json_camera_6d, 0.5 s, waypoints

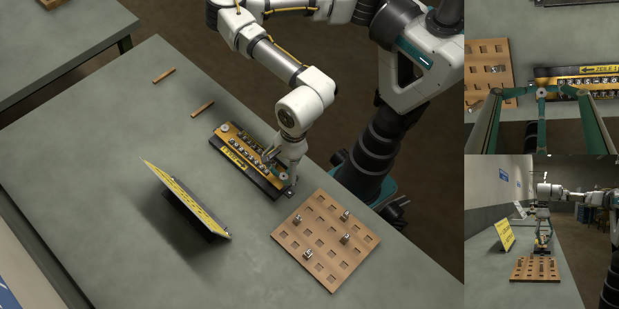R 139 57 1162, 0 52 85, -18 -84 51, 21, tips 0 -17 199, 14 8 199, -15 9 199. Base. Camera 1090, 0 -52 -85
{"arm": {"position": [0.139, 0.057, 1.162], "rotation": [-0.983, 0.155, -0.097, -0.183, -0.839, 0.513], "gripper": 0.021, "thumb": [0.000, -0.017, 0.199], "index": [0.014, 0.008, 0.199], "middle": [-0.015, 0.009, 0.199]}, "base": [0.000, 0.000, 0.000]}

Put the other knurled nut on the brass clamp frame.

{"arm": {"position": [0.139, 0.062, 1.172], "rotation": [-0.983, 0.156, -0.097, -0.184, -0.839, 0.512], "gripper": 0.006, "thumb": [0.000, -0.010, 0.197], "index": [0.005, 0.002, 0.196], "middle": [-0.005, 0.003, 0.196]}, "base": [0.000, 0.000, 0.000]}
